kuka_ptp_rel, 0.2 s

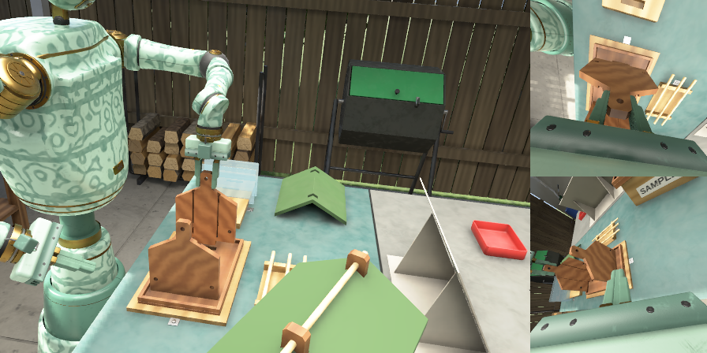R joints 41 112 -101 128 56 28 -150, 266 -406 1055, 74 40 -54, 7 -84 -54, 0. L joints 88 12 -96 95 113 -90 20, 405 -32 1077, -1 -14 -99, 100 0 -1, 32. Torso joints 466. Base. Camera 672 -1056 1608, -10 90 -43, 99 14 6

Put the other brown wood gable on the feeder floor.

L: PTP_REL {A1 -0.48, A2 -0.12, A3 -0.08, A4 -0.11, A5 -0.93, A6 0.47, A7 -0.10}
L: GRIP(21.6)
